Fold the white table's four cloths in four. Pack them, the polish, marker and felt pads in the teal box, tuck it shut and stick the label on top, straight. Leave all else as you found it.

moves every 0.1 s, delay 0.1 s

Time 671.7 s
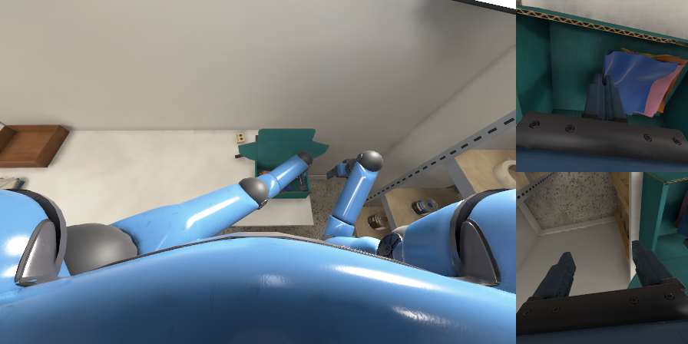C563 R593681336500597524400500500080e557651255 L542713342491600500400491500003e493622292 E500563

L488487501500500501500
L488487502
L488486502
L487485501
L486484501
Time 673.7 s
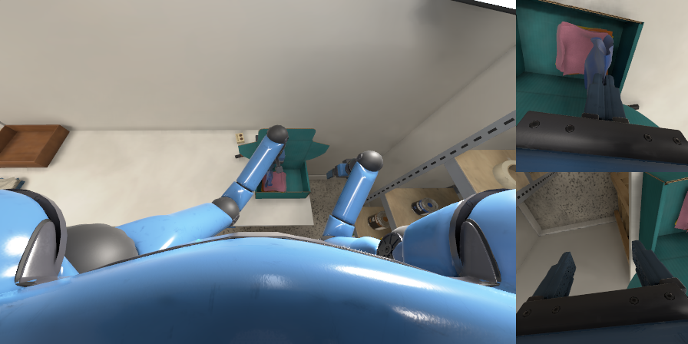C563 R593681336500597524400500500080e558651255 L512680345493600497400493500003e471639284 E500563

L488498500500500501500
L489499500
L493499500
hold
L500500500
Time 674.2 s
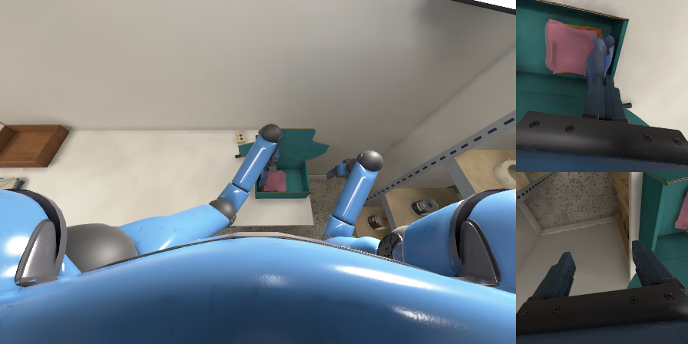C563 R593681336500597524400500500080e558651255 L506679346492600496400492500003e469640283 E500563

hold
hold
hold
hold
hold
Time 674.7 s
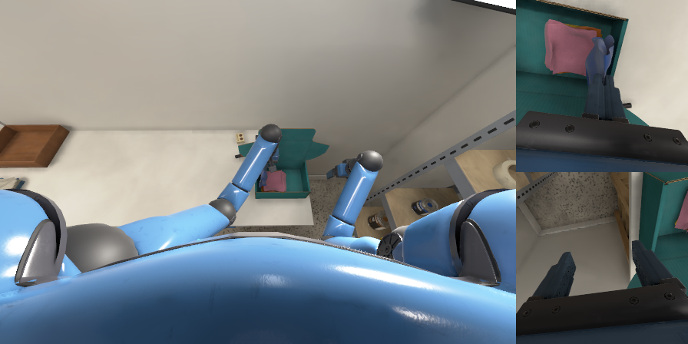C563 R593681336500597524400500500080e558651255 L506679346492600496400492500003e469640283 E500563

hold
hold
hold
hold
hold
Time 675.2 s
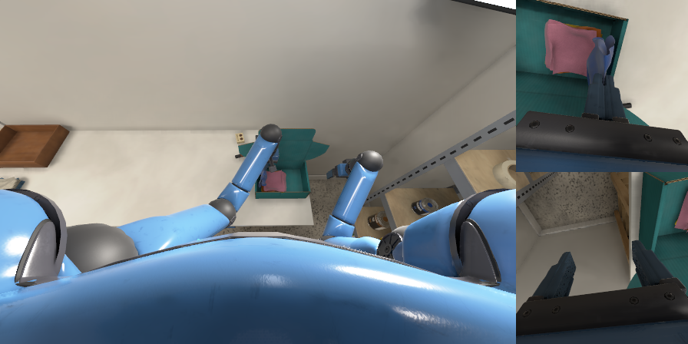C563 R593681336500597524400500500080e558651255 L506679346492600496400492500003e469640283 E500563

hold
L494502500501500500500
L490504500
L490505499501500500500
L493505499501500501500
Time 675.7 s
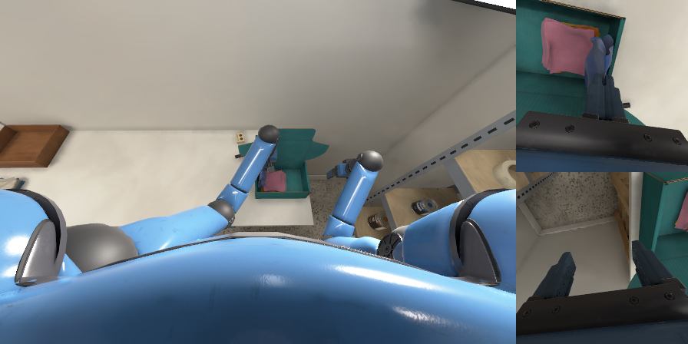C563 R593681336500597524400500500080e557651255 L504680346492600497400492500003e467641282 E500563

L496507500
L499509500500500501500
L500510500500500502500
L501510500499500502500
L501509500
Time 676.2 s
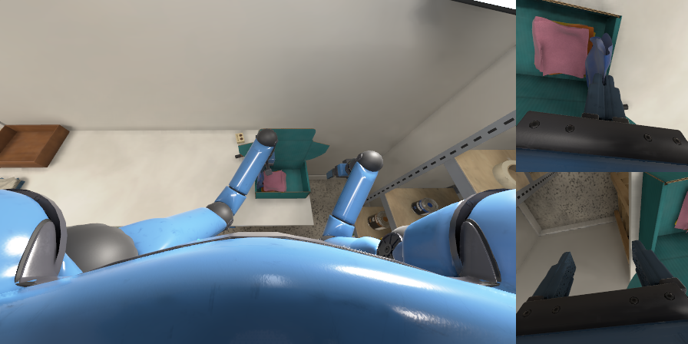C563 R593681336500597524400500500080e558651255 L502684346489599498401489501003e466642281 E500563

L501509500500500501500
L503508499
L507507499500499501500
L511506500
L514505499500500501500
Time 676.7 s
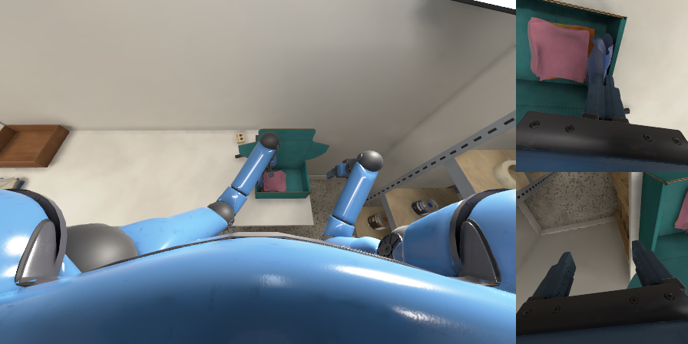C563 R593681336500597524400500500080e558651255 L504689346487599497401487500003e468641281 E500563

L515506499
L515507499
L514508499
L513508499
L512509499
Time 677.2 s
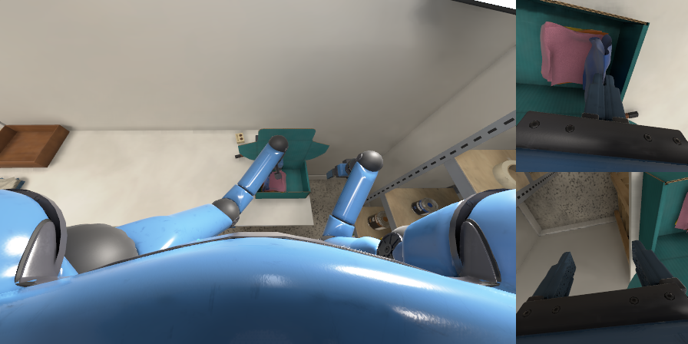C563 R593681336500597524400500500080e557651255 L512693345486599497401486500003e472639283 E500563

L512510499501500500500
L513511498
L513511498501500500500
L513510499
L512510499
